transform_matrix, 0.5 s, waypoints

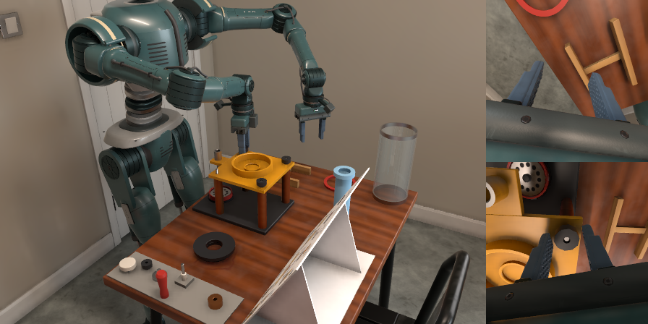R 330 65 173, 0 0 -100, -28 96 0, 39. L 469 280 152, 0 1 -100, -66 -75 -1, 58. Base. Camera 1029 -1023 818, -48 74 -47, 85 53 -4
right matrix: -0.960 -0.280 0.004 0.330 -0.280 0.960 0.004 0.065 -0.005 0.002 -1.000 0.173; gripper: 0.039
left matrix: 0.748 -0.663 0.001 0.469 -0.663 -0.748 0.006 0.280 -0.003 -0.005 -1.000 0.152; gripper: 0.058
base: 0.000 0.000 0.000

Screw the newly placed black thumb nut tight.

right matrix: -0.496 -0.868 0.004 0.329 -0.868 0.496 0.002 0.065 -0.004 -0.002 -1.000 0.173; gripper: 0.026
left matrix: 0.748 -0.663 0.001 0.469 -0.663 -0.748 0.006 0.279 -0.003 -0.005 -1.000 0.152
